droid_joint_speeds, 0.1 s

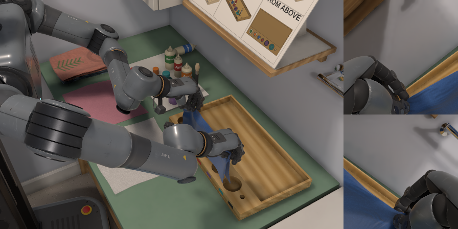R joints -66 136 31 103 -33 -14 153, 594 -284 157, 30 6 -95, 93 18 31, 0, tips 18 47 120, 24 58 125, 6 57 124, -13 51 121. L joints 58 14 -71 99 3 -103 92, 556 -96 180, 31 8 -95, -93 -19 -32, 0, tips 19 -45 121, 25 -59 123, 6 -50 126, -13 -49 121. Torso joints 643. Camera 261 -930 991, 19 70 -69, 96 -27 -1

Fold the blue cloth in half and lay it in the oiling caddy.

[0.00, 0.00, 0.00, 0.00, 0.00, 0.00, 0.00, 1.00, 0.000, 0.000, 0.000, 0.000, 0.000, 0.000, 0.000, 0.000, 0.000, 0.000, 0.000, 0.000, 0.02, 0.01, -0.01, 0.00, 0.02, 0.00, 0.02, 1.00, 0.000, 0.000, 0.000, 0.000, 0.000, 0.000, 0.000, 0.000, 0.000, 0.000, 0.000, 0.000, 0.000]
